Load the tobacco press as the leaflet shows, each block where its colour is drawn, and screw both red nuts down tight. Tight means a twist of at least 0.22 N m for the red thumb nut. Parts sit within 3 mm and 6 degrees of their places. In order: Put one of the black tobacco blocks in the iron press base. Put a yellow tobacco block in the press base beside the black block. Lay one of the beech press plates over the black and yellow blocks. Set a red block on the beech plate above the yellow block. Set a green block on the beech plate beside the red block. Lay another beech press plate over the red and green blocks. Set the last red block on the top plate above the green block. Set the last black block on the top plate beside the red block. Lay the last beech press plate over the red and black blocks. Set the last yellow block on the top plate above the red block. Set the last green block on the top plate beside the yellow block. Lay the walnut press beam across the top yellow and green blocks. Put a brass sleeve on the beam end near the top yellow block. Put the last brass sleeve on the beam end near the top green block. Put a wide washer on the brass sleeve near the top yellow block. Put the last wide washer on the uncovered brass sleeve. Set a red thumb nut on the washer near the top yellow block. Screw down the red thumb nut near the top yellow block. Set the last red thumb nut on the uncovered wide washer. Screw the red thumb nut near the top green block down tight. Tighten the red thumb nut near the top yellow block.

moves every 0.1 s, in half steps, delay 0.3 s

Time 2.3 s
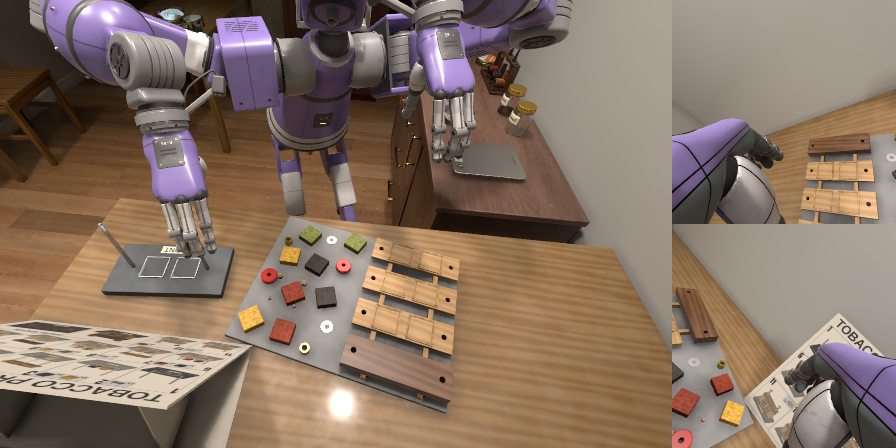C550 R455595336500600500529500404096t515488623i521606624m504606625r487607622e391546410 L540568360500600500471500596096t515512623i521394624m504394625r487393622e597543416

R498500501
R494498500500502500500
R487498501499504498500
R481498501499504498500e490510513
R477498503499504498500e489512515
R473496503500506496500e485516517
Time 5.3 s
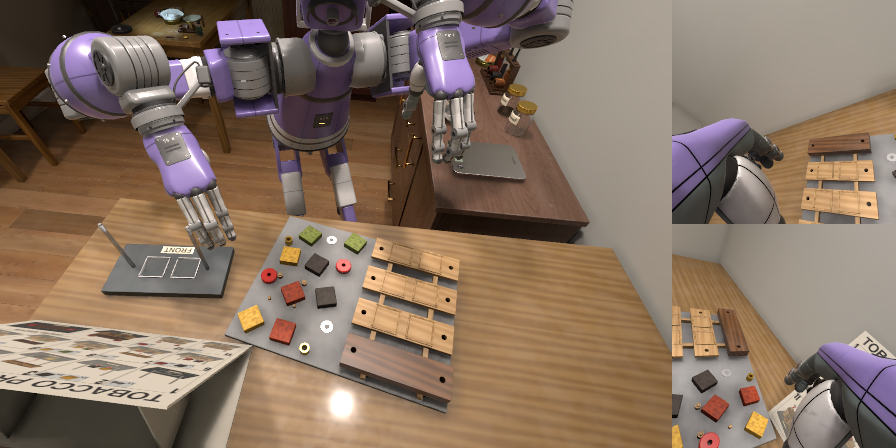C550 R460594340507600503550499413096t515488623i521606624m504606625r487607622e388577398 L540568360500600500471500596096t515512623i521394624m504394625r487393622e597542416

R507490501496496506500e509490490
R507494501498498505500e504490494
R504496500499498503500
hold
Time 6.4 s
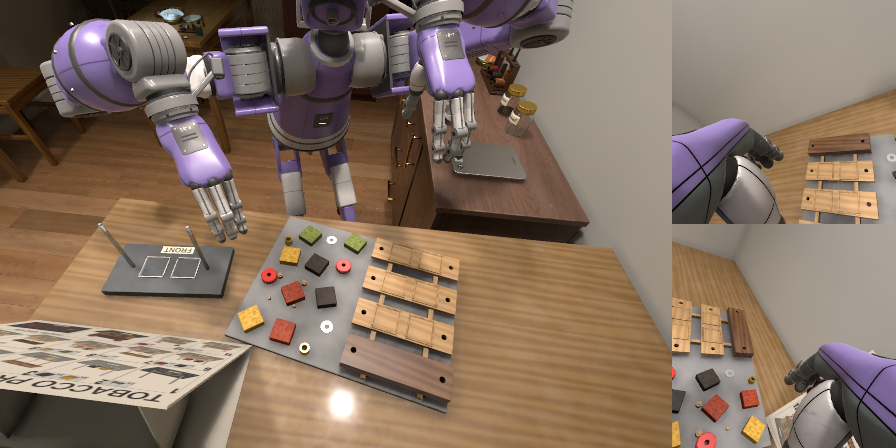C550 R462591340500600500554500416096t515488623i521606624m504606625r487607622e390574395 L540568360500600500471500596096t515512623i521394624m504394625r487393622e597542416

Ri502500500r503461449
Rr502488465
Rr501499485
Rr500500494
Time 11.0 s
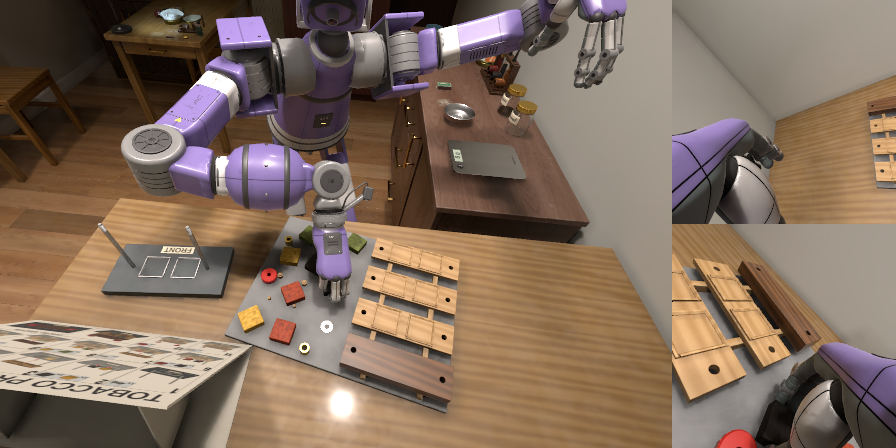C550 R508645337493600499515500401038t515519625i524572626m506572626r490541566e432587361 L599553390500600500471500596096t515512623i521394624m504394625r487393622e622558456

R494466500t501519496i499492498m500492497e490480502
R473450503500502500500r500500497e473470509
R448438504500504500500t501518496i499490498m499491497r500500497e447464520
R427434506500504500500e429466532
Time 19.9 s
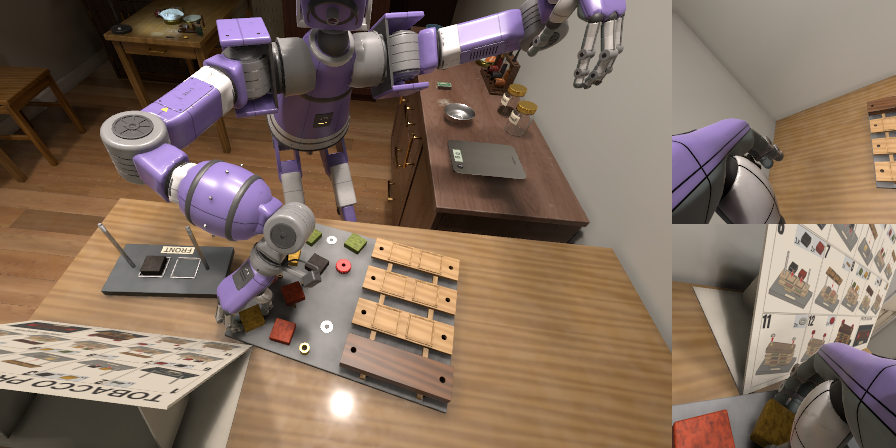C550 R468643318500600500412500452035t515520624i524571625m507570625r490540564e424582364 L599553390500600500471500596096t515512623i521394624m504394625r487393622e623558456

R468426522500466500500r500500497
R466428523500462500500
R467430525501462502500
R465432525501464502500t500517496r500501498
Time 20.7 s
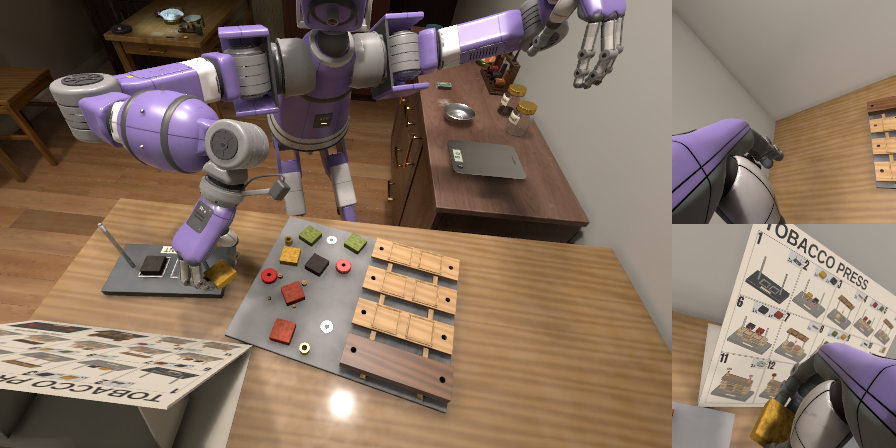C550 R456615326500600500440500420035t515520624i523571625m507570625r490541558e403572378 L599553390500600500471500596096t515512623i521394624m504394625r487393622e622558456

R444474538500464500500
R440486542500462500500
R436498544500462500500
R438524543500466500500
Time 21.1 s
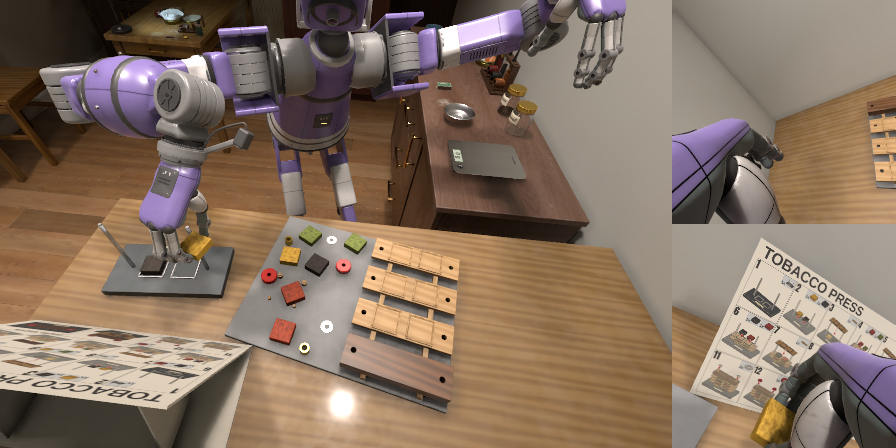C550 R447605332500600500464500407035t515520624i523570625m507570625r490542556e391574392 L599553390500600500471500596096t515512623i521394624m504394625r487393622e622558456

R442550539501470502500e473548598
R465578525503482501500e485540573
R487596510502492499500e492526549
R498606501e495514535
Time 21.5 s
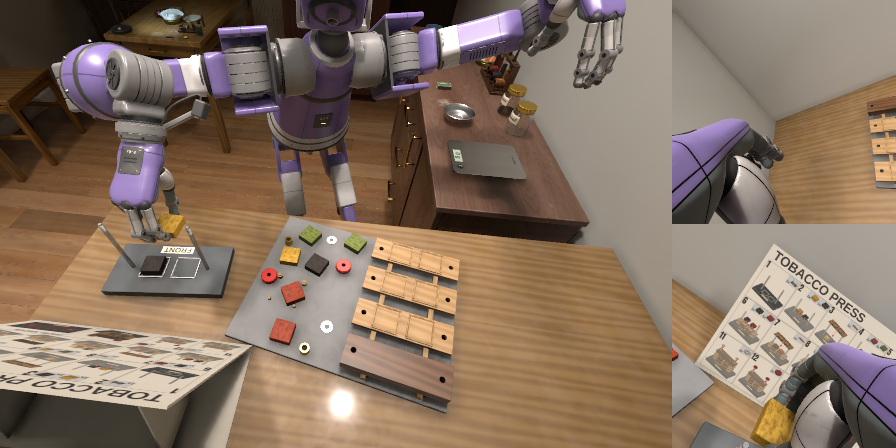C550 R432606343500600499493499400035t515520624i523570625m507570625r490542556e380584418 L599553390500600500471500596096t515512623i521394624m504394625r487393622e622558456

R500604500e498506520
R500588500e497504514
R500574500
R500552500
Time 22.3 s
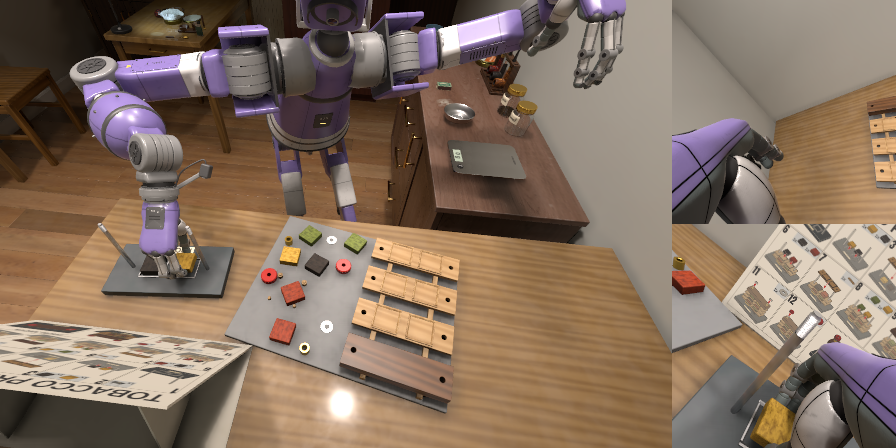C550 R429641345500600501499501400035t515520624i523570625m507570625r490542556e379588426 L599553390500600500471500596096t515512623i521394624m504394625r487393622e623558456

R500502500500500500500
hold
Rt501513498i500494499m499493498r500501500
R498500501t500504500i500498500m500498500
R498498501t500499500i500501500m500501500r500499500
Rt500499500i500501500r500499500
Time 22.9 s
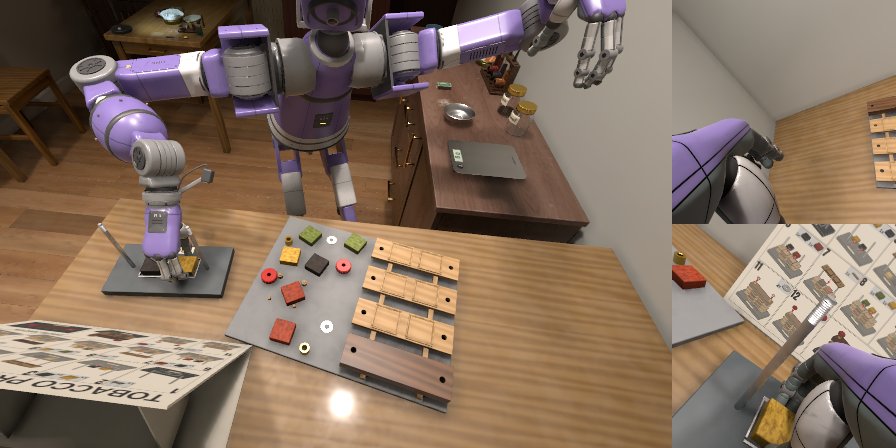C550 R429642345500600500499500400035t515520624i523570625m507570625r490542556e379588426 L599553390500600500471500596096t515512623i521394624m504394625r487393622e622558456

R499498498t500499500i500502500m500502500
R499496498t500498500i500503500m500503500
R500494500t500495500i500506500m500508500r500500502
R500484500t500490500i500511500m500513500r500499505
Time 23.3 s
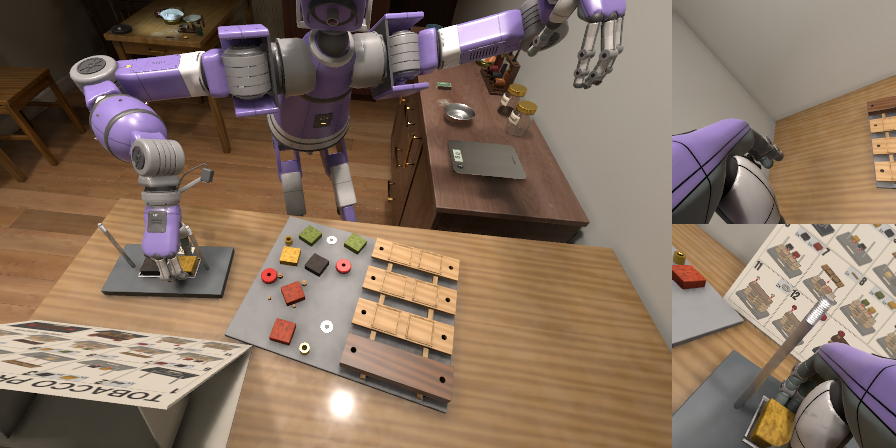C550 R429642345500600500499500400039t515518624i524572625m507571625r490542556e379588426 L599553390500600500471500596096t515512623i521394624m504394625r487393622e623558456

R500470500500498500500t500486500i500516500m500516500r500499505
R500444500t500484500i500518500m500517500r500499506
R500418500r500499506e500502496
R500400500e501502487
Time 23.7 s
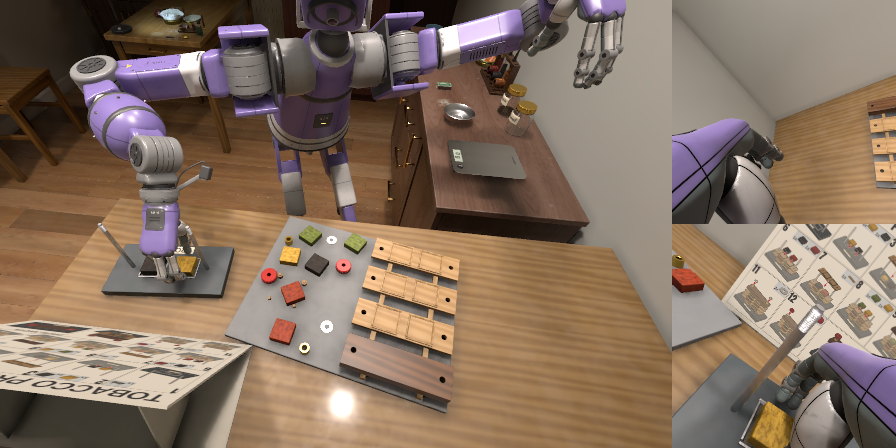C550 R429639345500600500499500400055t514511625i524580625m507581626r490541559e379588426 L599553390500600500471500596096t515512623i521394624m504394625r487393622e622558456

R503396501i500502500e503494475
R513398501e506484461
R529404501500502500500
R560434503500506500500
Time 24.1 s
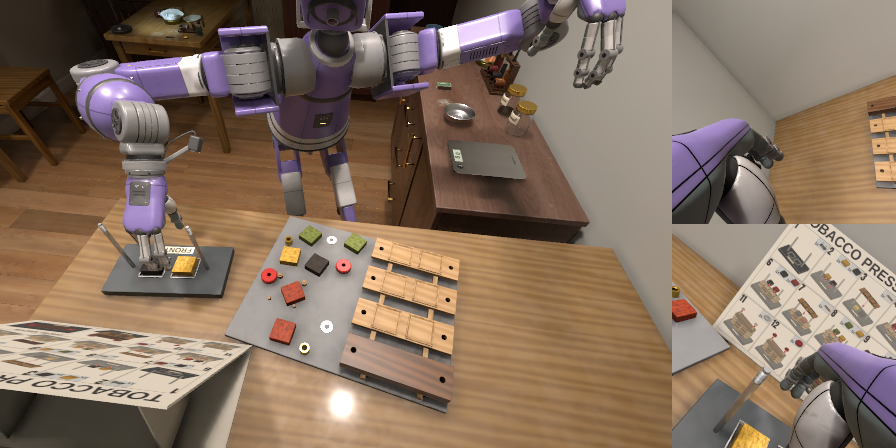C550 R429621345500600500500500400083t514497624i524595625m507595626r490540565e379588425 L599553390500600500471500596096t515512623i521394624m504394625r487393622e622558456

R589468506501506502500
R605492508501506502500
R605502508500508500500
R609510507500508500500
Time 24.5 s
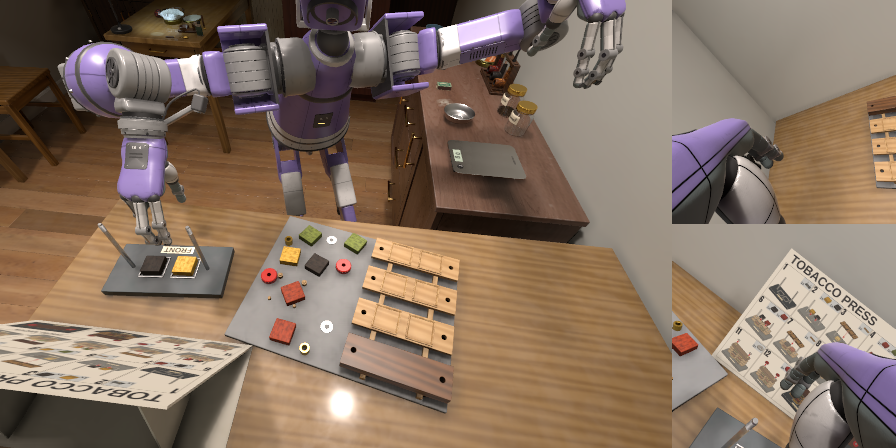C550 R441604346500600500497500400084t514497624i524596625m507596625r490540566e382581410 L598553390500600500471500596096t515512623i521394624m504394625r487393622e622558456

R604516507502508499500e563456407
R604522507501508497500e575460410
R603526507499506498500e584466415
R601530508500506500500e594476418
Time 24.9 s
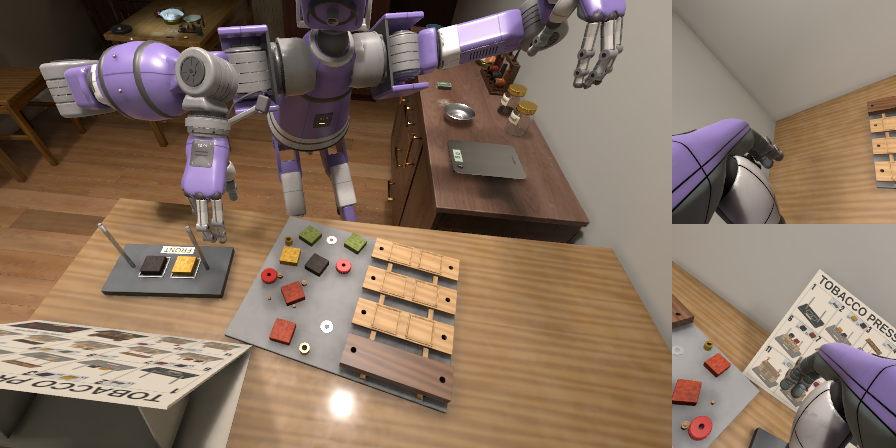C550 R464606347499600500491500400084t514497624i524596625m507596625r490540566e394571389 L599553390500600500471500596096t515512623i521394624m504394625r487393622e622558456

R603532509500508500500e606480422
R603534507499508498500e611488433
R603532507499506498500e615492444
R603532509500506500500e619494453
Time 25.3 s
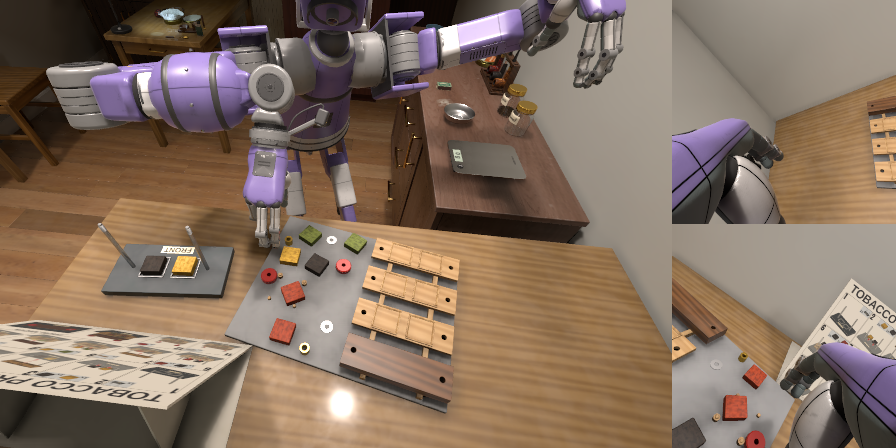C550 R483611349499600500486500401084t514497624i524596625m507596625r490540566e408566375 L598553390500600500471500596096t515512623i521394624m504394625r487393622e622558456

R603534509500506500500e621482467
R603532507499508498500e619486479
R603530507499508498500e615502485
R601534508500506500500e611518491
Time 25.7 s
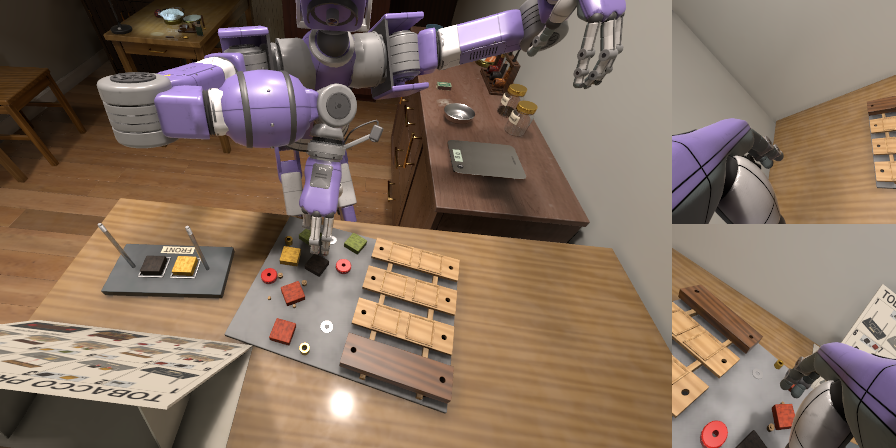C550 R508619351499600500480500402084t514497624i524596625m507596625r490540566e440563361 L599553390500600500471500596096t515512623i521394624m504394625r487393622e622558456

R603534507500506500500e612524499
R603532507499506498500e605520508
R601532508499508498500
R594532509499506498500
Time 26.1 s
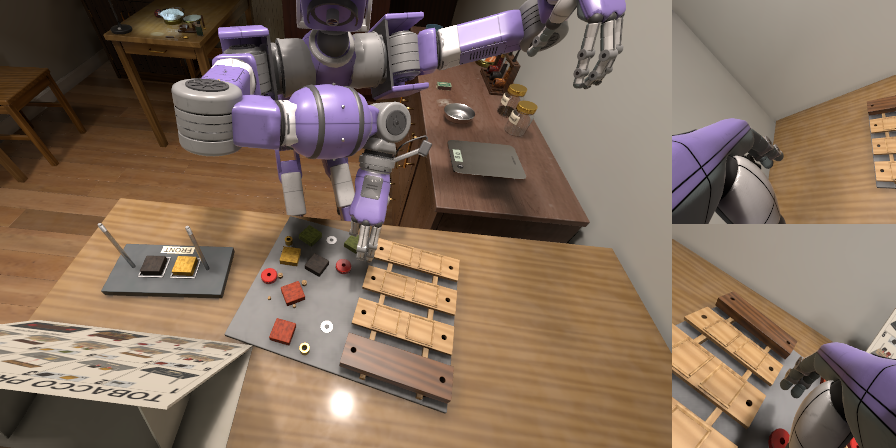C550 R530626352499600500475500403084t514497624i524596625m507596625r490540566e465565359 L599553390500600500471500596096t515512623i521394624m504394625r487393622e622558456

R583534507499506498500
R555536503e551550514
R524534501e523554503
R504522500e504532498
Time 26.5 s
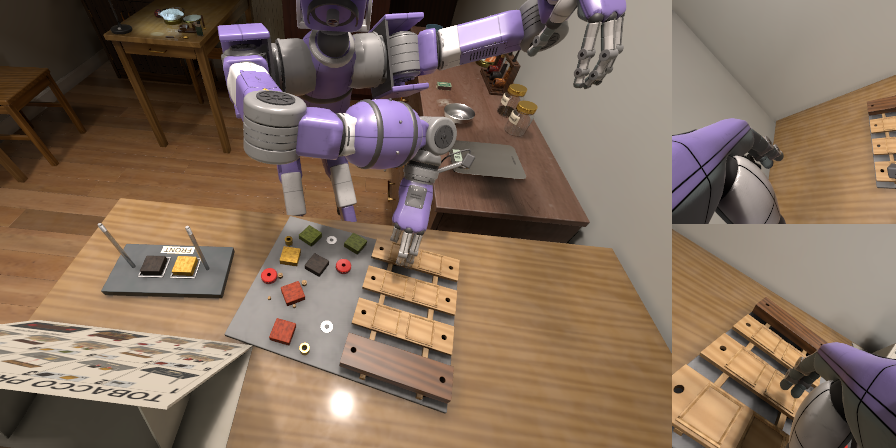C550 R549632354500600500470500404084t514497624i524596625m507596625r490540566e482569362 L599553390500600500471500596096t515512623i521394624m504394625r487393622e622558456

Re495510498
hold
hold
hold
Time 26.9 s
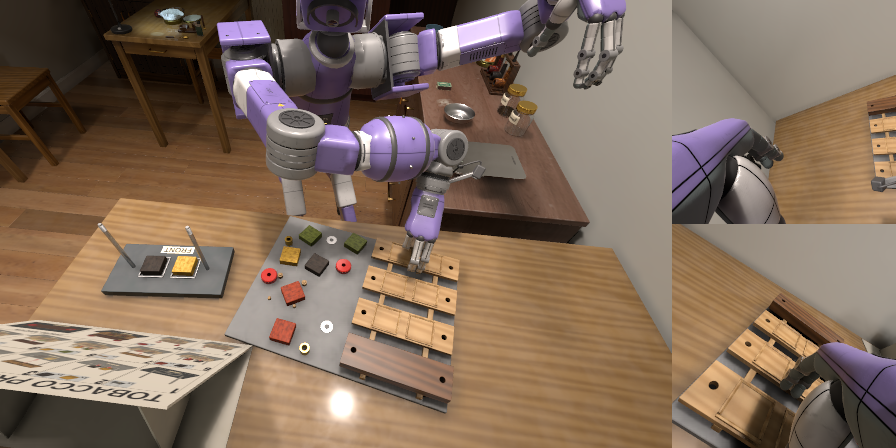C550 R554638354500600500469500405084t514497624i524596625m507596625r490540566e489579364 L598553390500600500471500596096t515512623i521394624m504394625r487393622e622558456

hold
R499512498t501504500i500494500m500495500e502520499
R499524498e499536498
R497526499t500504500i500494500e497532499
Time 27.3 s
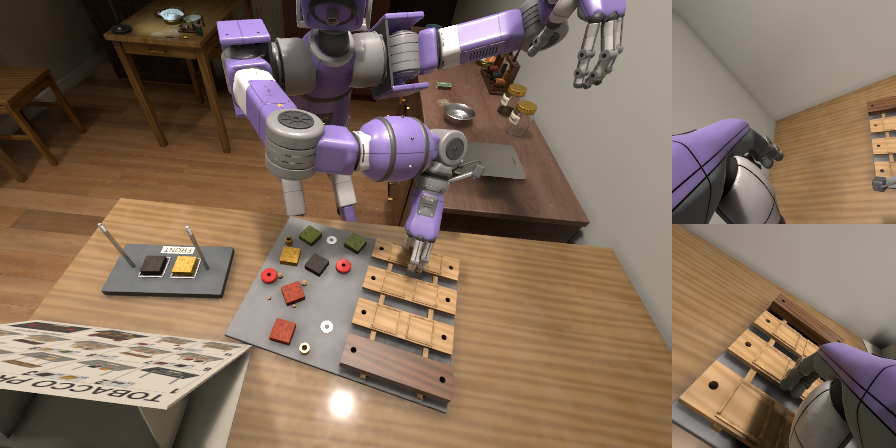C550 R554638354500600500469500405084t514497624i524596625m507596625r490540566e489579364 L599553390500600500471500596096t515512623i521394624m504394625r487393622e623558456

R497520499t500504500i500494500m500495500
R500512500t500504500i500494500m500495500
Rt500504500i500495500m500495500
Rt500504500i500495500m500495500
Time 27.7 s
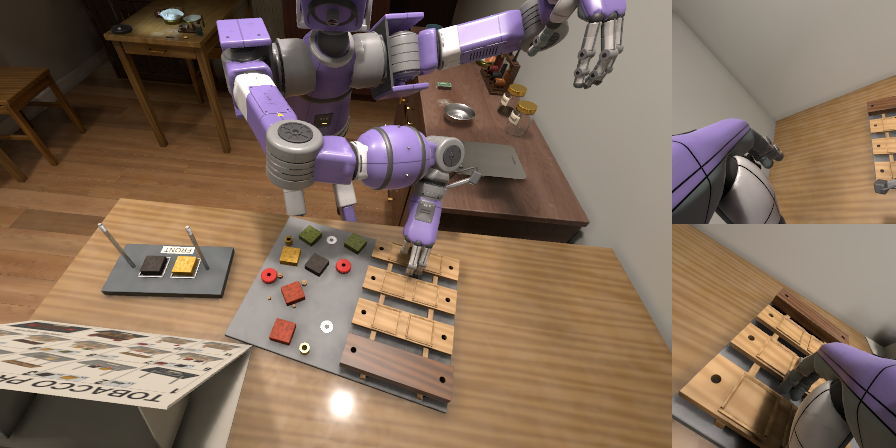C550 R554643354500600500469500405073t515502625i524589625m507590626r490540566e488584364 L599553390500600500471500596096t515512623i521394624m504394625r487393622e623558456

Rt500504500i500495500m500495500
Rt500504500i500495500m500495500
Rt500504500i500495500m500495500
Rt500504500i500495500m500495500
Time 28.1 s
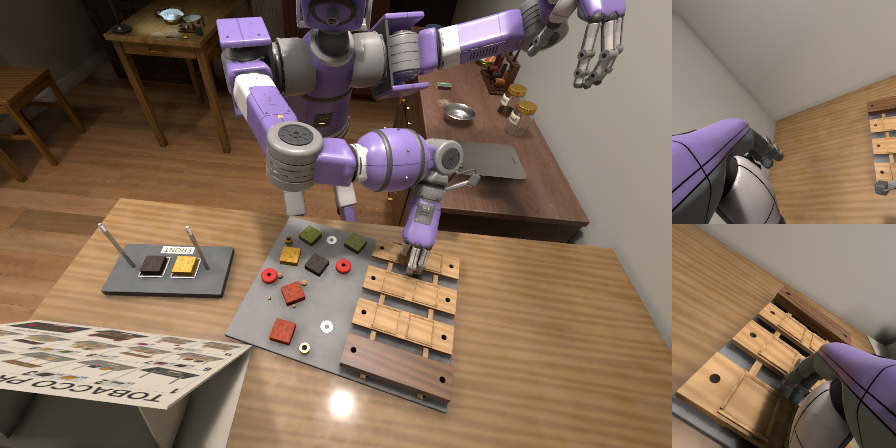C550 R554643354500600500469500405063t515506625i524583625m507584626r490540566e488585364 L599553390500600500471500596096t515512623i521394624m504394625r487393622e623558456

Rt500504500i500495500m500494500
Rt500499500i500501500m500494500
Rt500507500i500498500m500497499
Rt501516499i499494499m499495498r500500497
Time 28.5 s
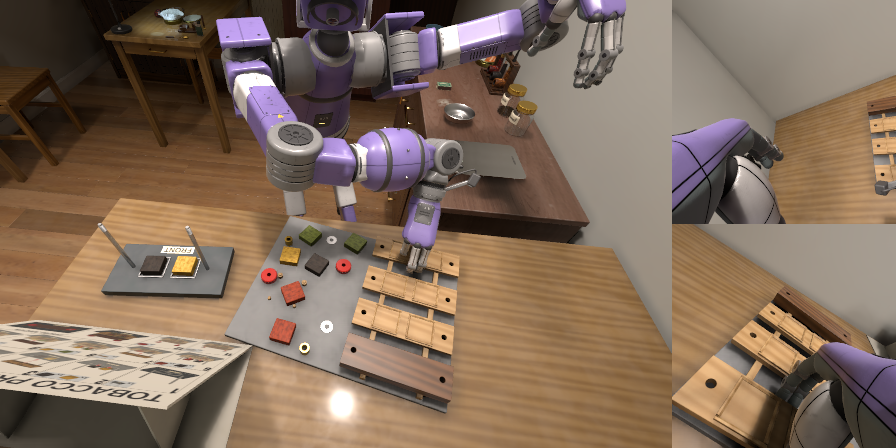C550 R554643354500600500469500405054t515509625i524578625m507578626r490540566e488585364 L599553390500600500471500596096t515512623i521394624m504394625r487393622e623558456

Rt501524497i499490498m499492497
Rt501521497r500500497
R500496500t501522497i499489499m500489498r500500497
R498482501
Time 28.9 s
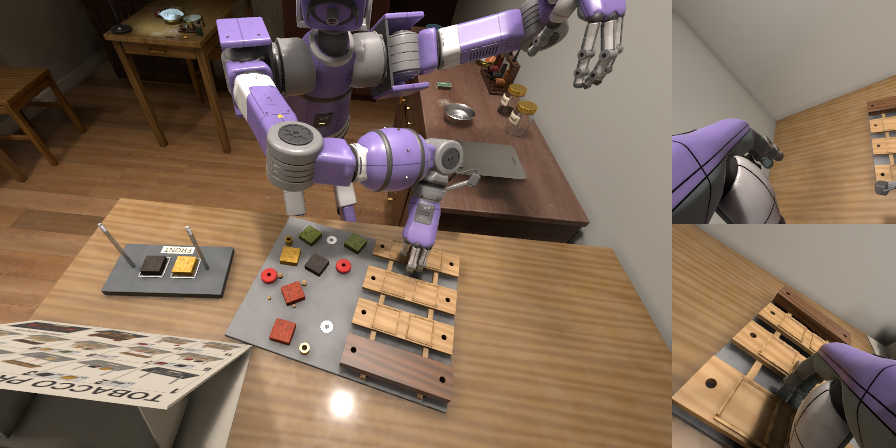C550 R554643354500600500469500405052t515511625i524577625m506578625r490540564e488585364 L599553390500600500471500596096t515512623i521394624m504394625r487393622e623558456

R491466499t501521497r500500497e497466497
R466456497501498502500e467444488
R435450494500496500500m500489497r500501497e436428481
R411450494502494499500e413434478
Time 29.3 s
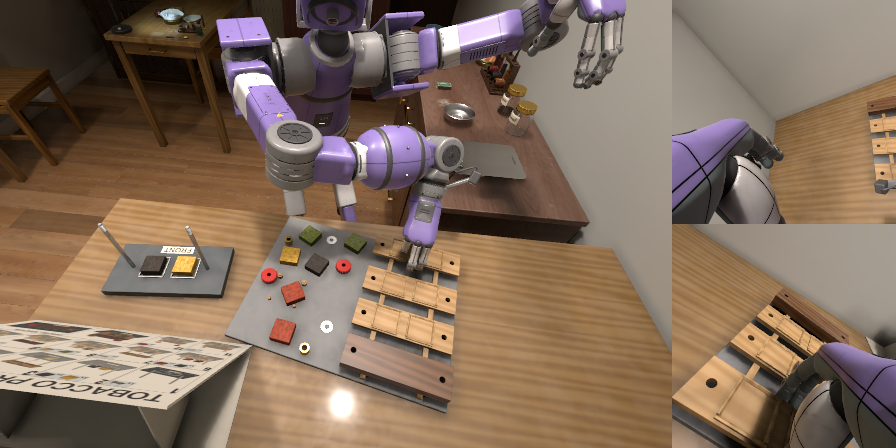C550 R553640354500600500469500405051t515511625i524577626m506577626r490540560e488582363 L599553390500600500471500596096t515512623i521394624m504394625r487393622e623558456

R403456495503494501500e403438486
R400460494501494502500i499489498r500501498e400442494
R397458493500494500500e392454499
R397458493501494502500e389472505
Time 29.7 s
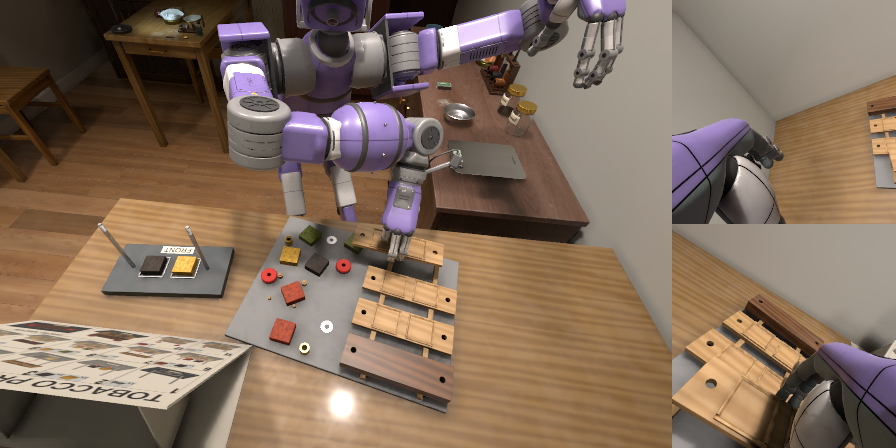C550 R536630353500600500473500404051t515511625i524577626m507577626r490541558e471568360 L598553390500600500471500596096t515512623i521394624m504394625r487393622e622558456

R399460492501494502500r500502499e386480512
R399460492501494502500e384480522
R397458493501492502500
R397458493500492500500
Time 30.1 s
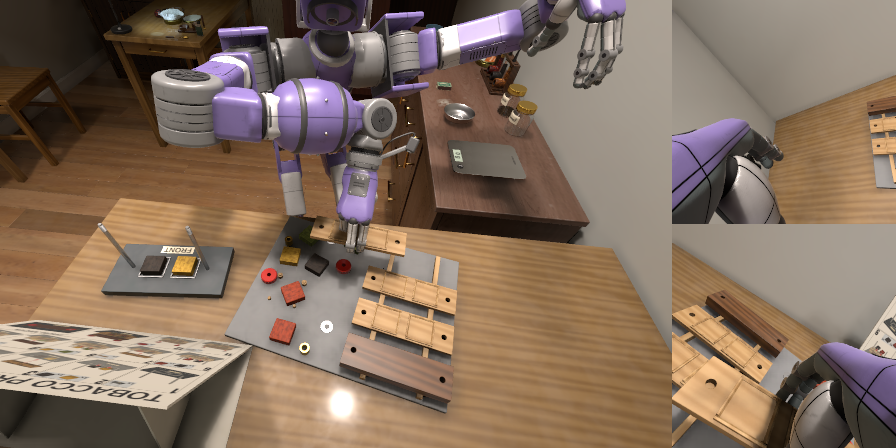C550 R514621351500600500478500402051t515511625i524577626m507577626r490542556e447560361 L599553390500600500471500596096t515512623i521394624m504394625r487393622e622558456

R397460493500494500500
R397460493501494502500
R397462493501494502500
R396468493501494502500
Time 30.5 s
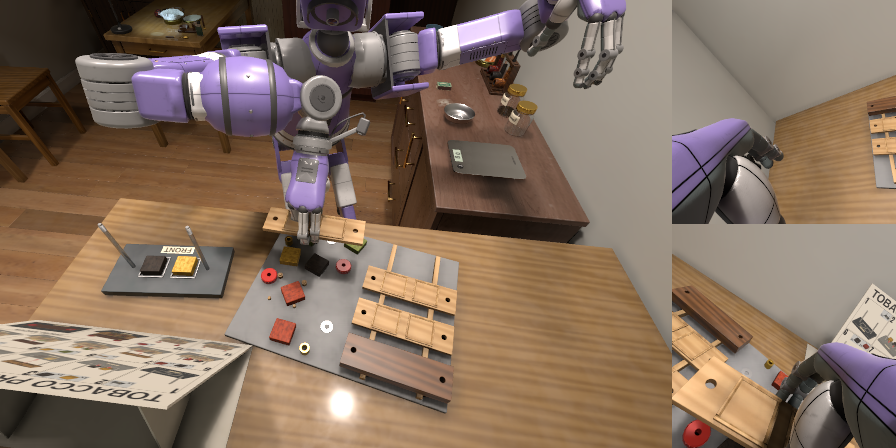C550 R492612350501600500483500401051t515511625i524577626m507577626r490544555e420560369 L599553390500600500471500596096t515512623i521394624m504394625r487393622e623558456

R393474492500494500500
R395480492500494500500
R391484493501492502500
R388490492501492502500
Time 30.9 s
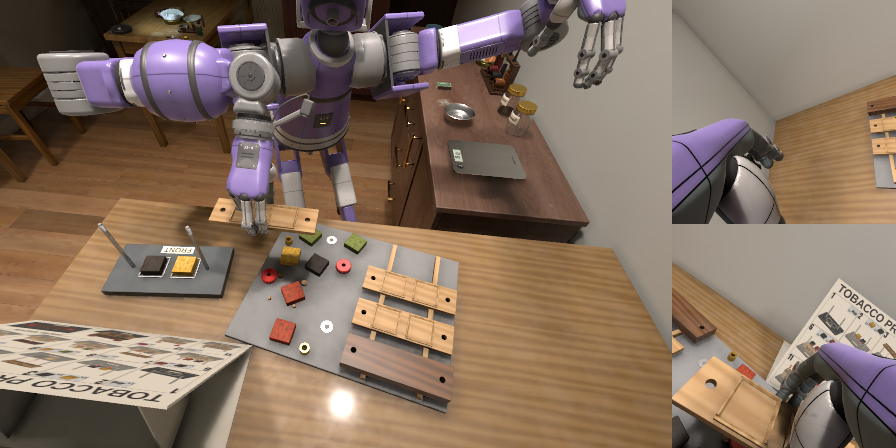C550 R472606349500600500488500401051t515511625i524577626m507577626r490544555e403564381 L599553390500600500471500596096t515512623i521394624m504394625r487393622e623558456

R388494492500494500500
R391496493500494500500
R391498493501494502500
R397502493499494503500
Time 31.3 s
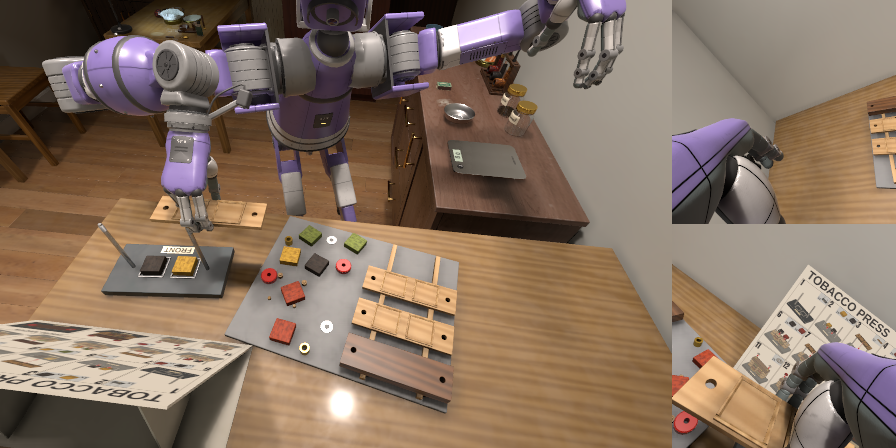C550 R446602347501600500493500400051t515511625i524577626m507577626r490544555e384578406 L599553390500600500471500596096t515512623i521394624m504394625r487393622e623558456

R406508493498494501500
R442520496
R478530498
R497522499
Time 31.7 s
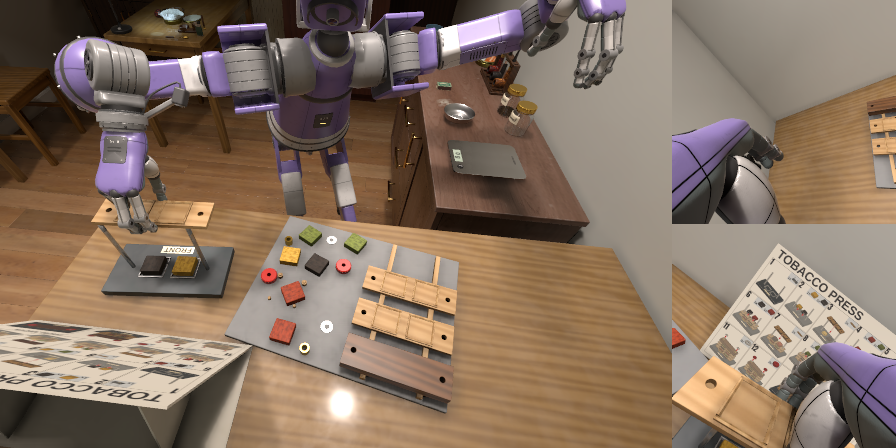C550 R424603345500600500498500400051t515511625i524577626m507577626r490544555e379587422 L599553390500600500471500596096t515512623i521394624m504394625r487393622e623558456

hold
R500500500
hold
hold
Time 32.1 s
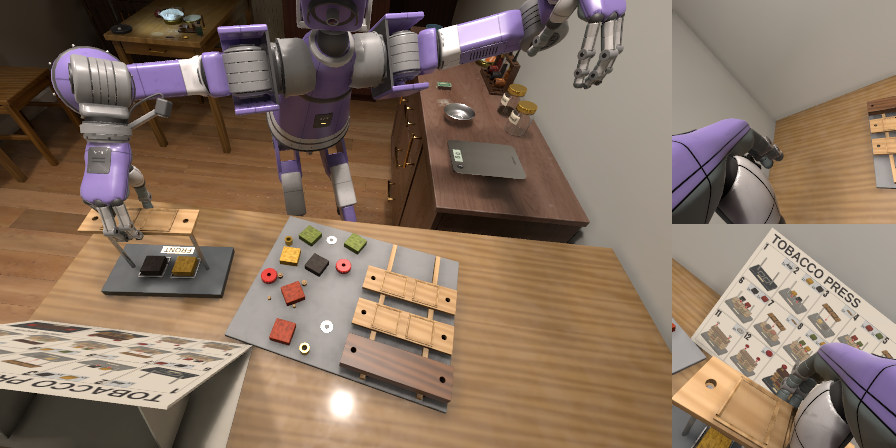C550 R421607345500600500498500400051t515511625i524577626m507577626r490544555e379588425 L599553390500600500471500596096t515512623i521394624m504394625r487393622e623558456

R499500498502502499500
R498502496501502497500
R498504496501502497500
R500506500
R500508500
R500508500
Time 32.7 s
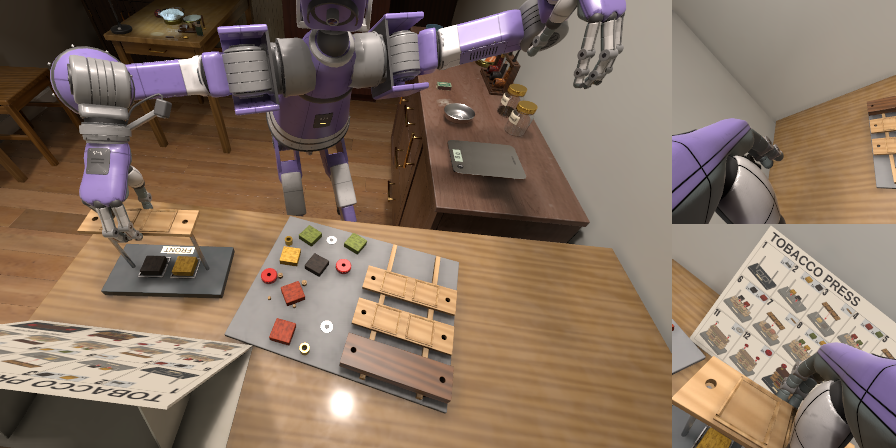C550 R420608344501600500497500400051t515511625i524577626m507577626r490544555e379588425 L599553390500600500471500596096t515512623i521394624m504394625r487393622e623558456

R500506500
R500506500
R500506500
R500506500
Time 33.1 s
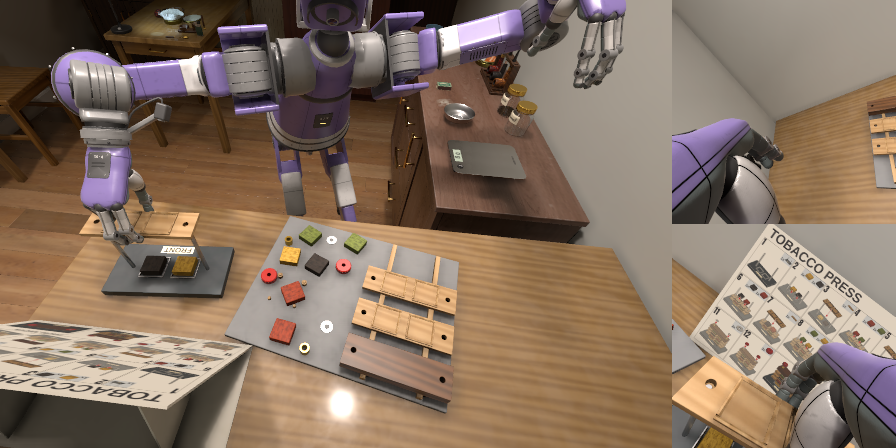C550 R420609344502600501497501400051t515511625i524577625m507577626r490544555e379588425 L599553390500600500471500596096t515512623i521394624m504394625r487393622e623558456

R500504500
R500504500
hold
hold
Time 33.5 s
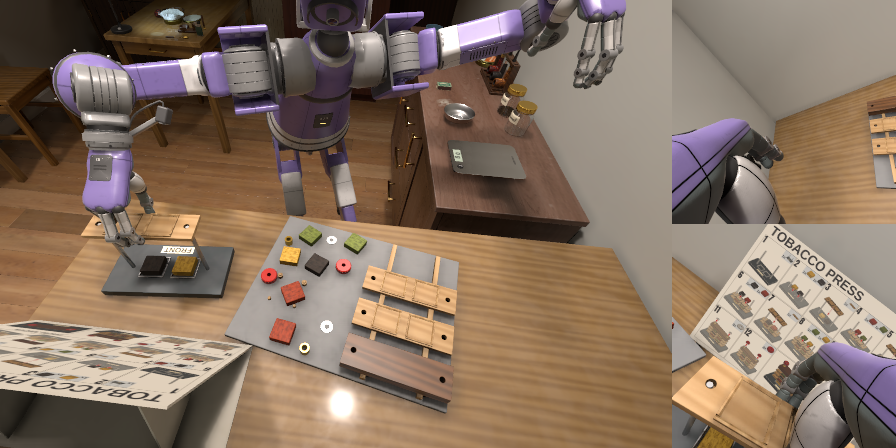C550 R420610344502600501497501400051t515511625i524577626m507577626r490544555e379588426 L599553390500600500471500596096t515512623i521394624m504394625r487393622e623558456

hold
R500514500
R500530500
R501544502
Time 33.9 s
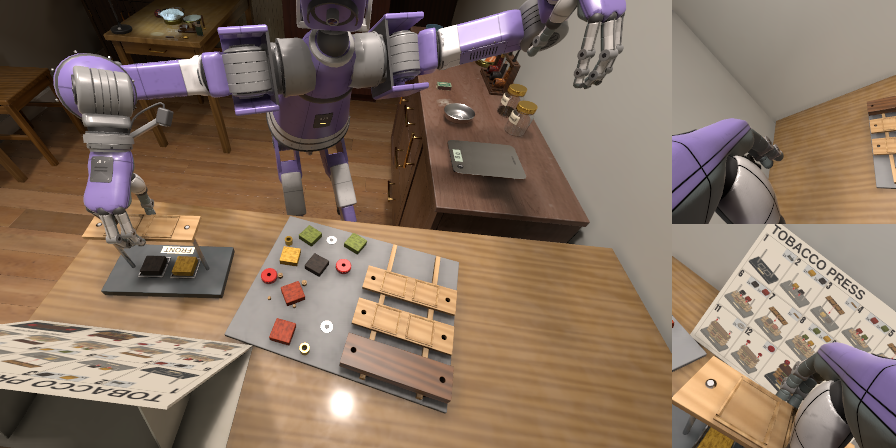C550 R420611344502600501497501400051t515511625i524577626m507577626r490544555e379588426 L599553390500600500471500596096t515512623i521394624m504394625r487393622e623558456

R501552502e499512518
R500556500
R499556498
R500558500
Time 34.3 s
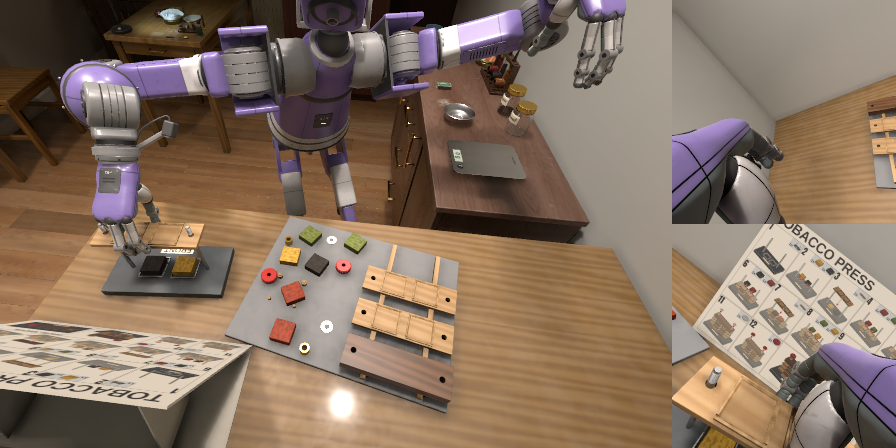C550 R420620345501600501497501400051t515511625i524577625m507577626r490544555e379589429 L599553390500600500471500596096t515512623i521394624m504394625r487393622e622558456

R501556502
R500548500
R500542500e500504504
R500534500e501506502
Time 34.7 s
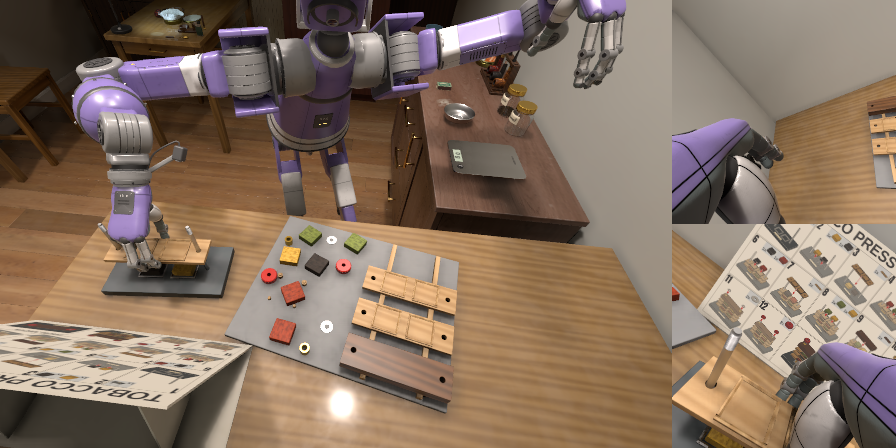C550 R421631344501600501497501400051t515511625i524577625m507577626r490544555e378590431 L599553390500600500471500596096t515512623i521394624m504394625r487393622e622558456

R500524500e501508502
Re499500503
hold
R500500500t500522497i500489498
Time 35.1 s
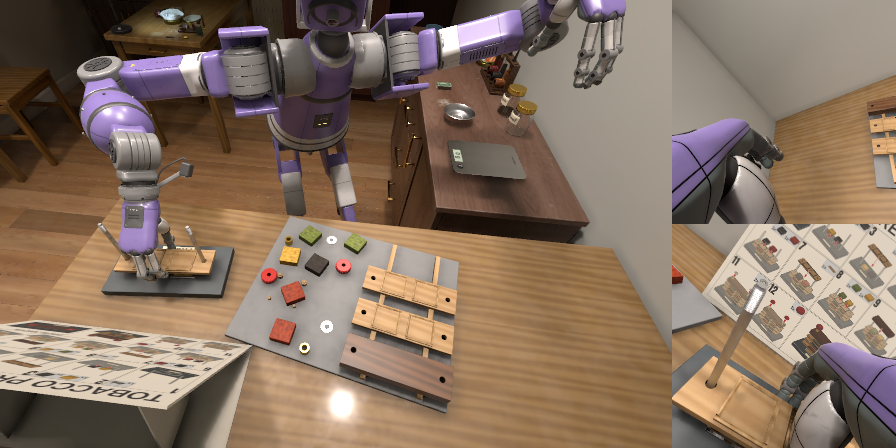C550 R421639344502600501497501400051t515511625i524577625m507577626r490544555e378590432 L599553390500600500471500596096t515512623i521394624m504394625r487393622e622558456

hold
Rt500516498i500492499m499492498
Rt500506500i499497500m500497500
R500498500t500499500i499501500m500501500
